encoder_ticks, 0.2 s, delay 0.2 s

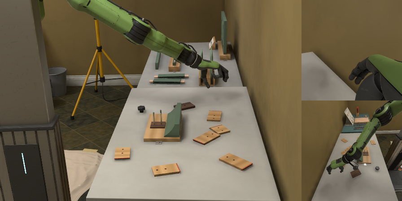R joints -7 55 45 -33 90, 278 -787 107, 4 -30 -95, 16 -94 31, 66, tips 15 7 124, 24 88 126, 6 88 125, -10 40 66. Torso joints 901. Base. Camera -1583 -554 771, 93 4 -37, 2 -100 -5
1969,2678,2559,1667,3067,66,15,7,124,24,88,126,6,88,125,-10,40,66,901,0,0,2048

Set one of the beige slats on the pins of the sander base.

1759,2690,2522,1886,3201,67,15,6,124,24,88,126,6,88,125,-10,40,66,901,0,0,2048
